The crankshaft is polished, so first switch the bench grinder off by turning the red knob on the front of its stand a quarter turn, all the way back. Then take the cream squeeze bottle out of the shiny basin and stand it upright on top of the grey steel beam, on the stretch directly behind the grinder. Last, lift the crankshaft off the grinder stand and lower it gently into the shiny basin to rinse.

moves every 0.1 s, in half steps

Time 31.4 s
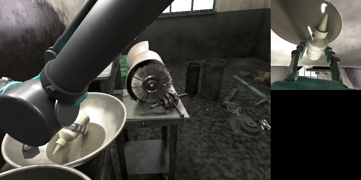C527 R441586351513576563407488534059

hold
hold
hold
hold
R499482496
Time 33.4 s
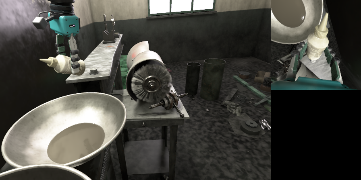C527 R436544384482598508423480561059

R500464582471510525500
R503472585471510525500
R505480585472510523500
R505486585472510523500
R507490586472510523500
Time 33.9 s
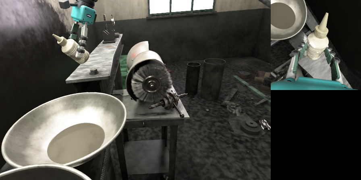C527 R436537407461591485433483573059

R507494584474512523500
R510496581473512525500
R512498577473510525500
R512496577473510525500
R513496573473510525500
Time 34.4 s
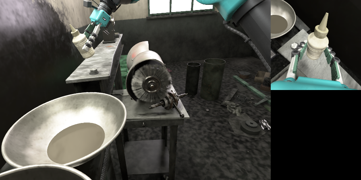C527 R439537431439572467445491583059

R516498568476508524500
R517502560478508523500
R517508552479508521500
R519514546481506519500
R518522535486504517500
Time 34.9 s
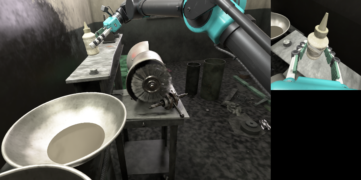C527 R443539447424550459452498588059

R513530525490504512500
R508530513494502506500
R505524504
R503512497
hold
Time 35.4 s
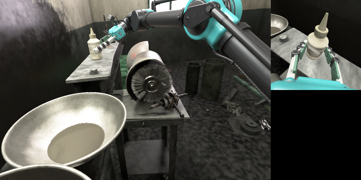C527 R445547451420544458454500589059

hold
hold
R501496498
hold
hold
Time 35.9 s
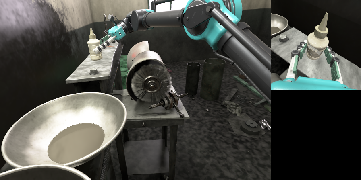C527 R445547451420544458454500589059

hold
hold
R503498499
R503502499
R503506499
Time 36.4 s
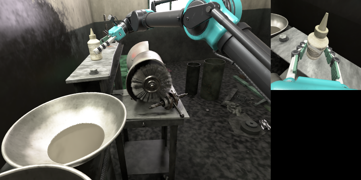C527 R445547451420544458454500589059

R501506498
R501506498
R503506497
R503504497
R503502499
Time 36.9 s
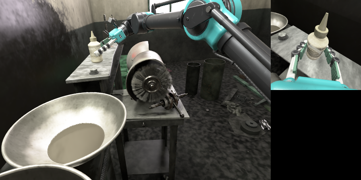C527 R445550451420544458454500589059

R501502498
hold
R501496498
hold
hold
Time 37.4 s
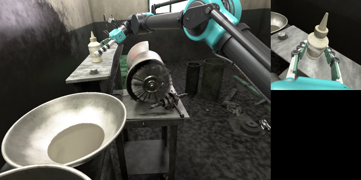C527 R445550451420544458454500589059

hold
hold
hold
hold
R503496497500500500525
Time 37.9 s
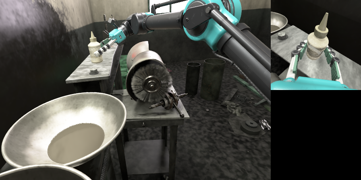C527 R445550451420544458454500589059

hold
hold
R501496498
hold
hold
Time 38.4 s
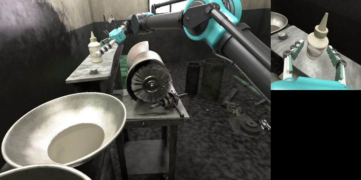C527 R445550451420544458454500589084

hold
hold
hold
hold
R503496497
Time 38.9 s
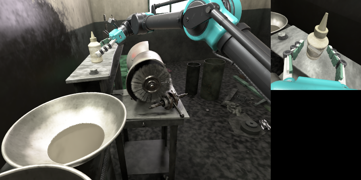C527 R445550451420544458454500589084

hold
hold
hold
hold
R517484507
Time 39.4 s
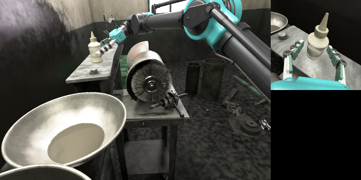C527 R445550451420544458454500589084

R533470516
R552458527
R564452530
R578448531503502499500
R588452527504502495500
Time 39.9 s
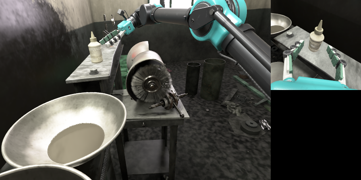C527 R459540458421545459454500589084

R600464521505502491500
R607480514507502490506
R608490504508504488500
R607500498509504486510
R609506494509504486500
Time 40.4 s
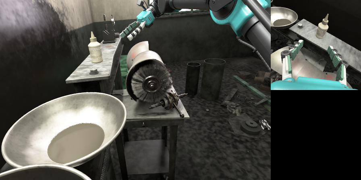C527 R487536461424555464457499590093

R610510490507504485506
R607514487507506485500
R605518485506508487506
R605524485506508487500
R603530484505508489505
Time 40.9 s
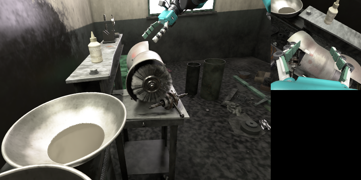C527 R515541458429565473463498593104

R597540484504506489500
R593552485500506487508
R586562487498504487500
R579572489498504485500
R569580488497502484500
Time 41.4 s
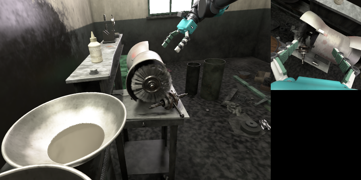C527 R539557455434572477468501595116

R563584486492500485500
R555588486492496485500
R549592484492494485500
R535596482492490485500
R521600481492486487500
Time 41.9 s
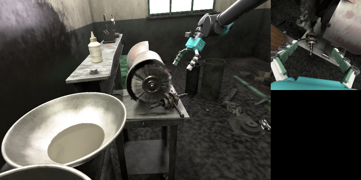C527 R553582451445578470466511593116

R502594480493484489500
R488584477494484492500
R481568475495488494500
R478554476497492497500
R481538481
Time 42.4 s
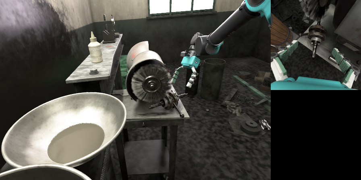C527 R550603445453579460456518588116

R484526484
R493510489
R497500495
hold
hold
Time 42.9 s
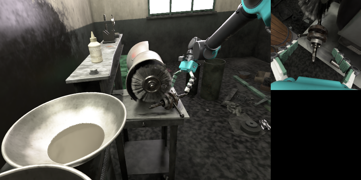C527 R548607443453579460456519588116

hold
hold
hold
hold
hold
